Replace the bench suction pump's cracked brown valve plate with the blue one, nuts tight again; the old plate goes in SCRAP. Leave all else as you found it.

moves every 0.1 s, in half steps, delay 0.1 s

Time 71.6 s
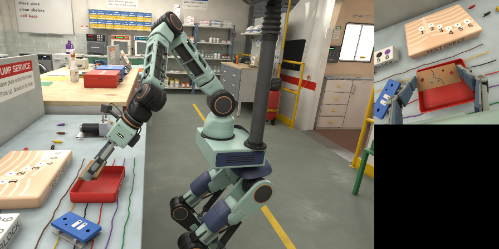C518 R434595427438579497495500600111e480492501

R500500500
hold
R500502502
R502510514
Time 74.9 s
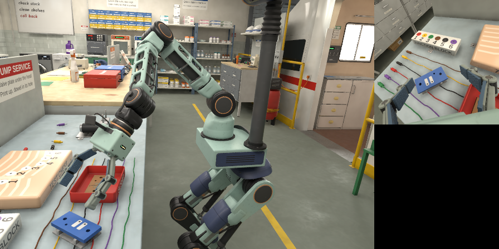C518 R438594384455571446422499563126e471501499

R504532452496482501500
R501522478498494502500
R501508492
hold
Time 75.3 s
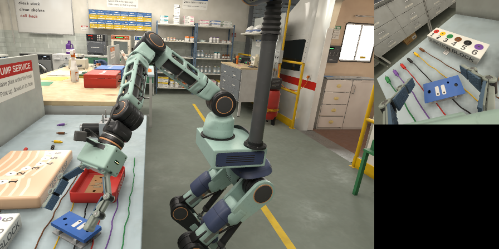C518 R439599372465569437413500549126e466509494

hold
R505508517500498500500
R509518534
R509526532
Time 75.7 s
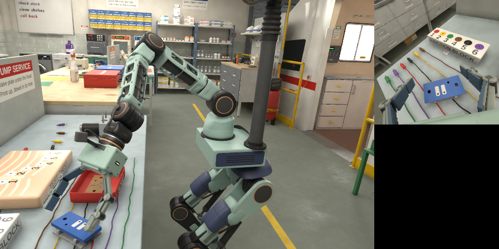C518 R439600373465569437412499548126e466510495

R507534519500498500500
R505532509
R499526506
R500514502
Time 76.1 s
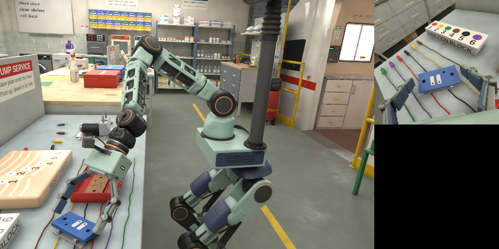C518 R441606378465568436412499547126e463513498

hold
hold
R500500500500500500480
hold
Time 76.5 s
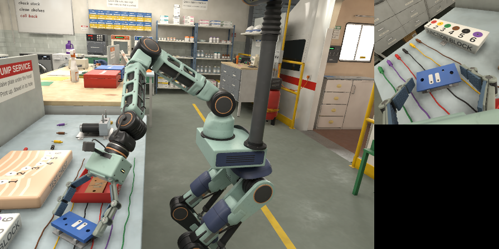C518 R441608379465569436412500547126e462514498

hold
hold
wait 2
R500500498500500500494
hold
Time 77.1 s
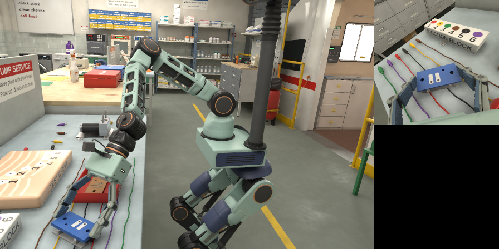C518 R441608379465568436412500547111e462514499

R500500500
hold
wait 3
R500492500
R499484504
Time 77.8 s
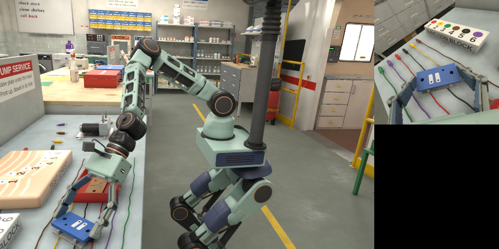C518 R441608379465568436412500547111e462514498

R497472522e510476524
R491464543500502498500e515466543
R485462570500504498500
R481464592500508500500
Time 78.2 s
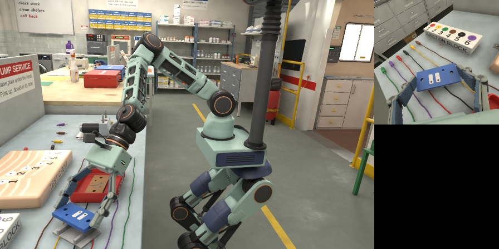C518 R439603383465569436412500548111e464509503

R478468604500512500500
R478472604500514500500
R478476604500518500500e539466575
R479478606500520500500e541468571
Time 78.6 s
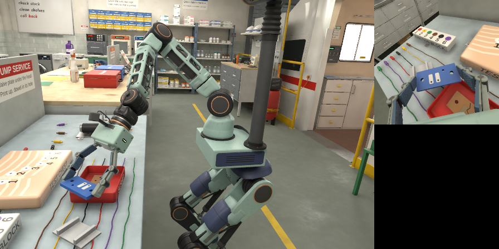C518 R435596405460568439416500555111e472499520

R477480606500520500500e550466567
R477480606500520500500e557468560
R477480608500520500500e562468556
R477480608500520500500e565468551
